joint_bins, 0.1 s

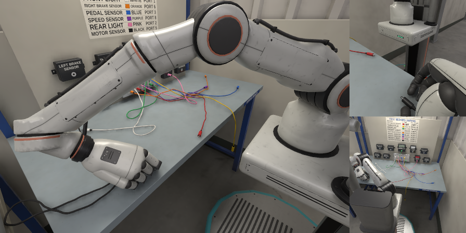R joints -51 62 60 -54 134 170, 432 359 0, 20 -48 -86, -92 -39 0, 15, tips 24 41 155, 25 93 157, 9 62 106, -14 57 94, -30 55 84. Torso joints 488. Base. Camera 86 584 422, 57 -64 -52, -76 -65 -2

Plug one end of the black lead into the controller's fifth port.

128 129 126 127 129 127 29 128 128 128 128 128 128 128 128 128 128 128 128 128 128 128 128 128 128 128
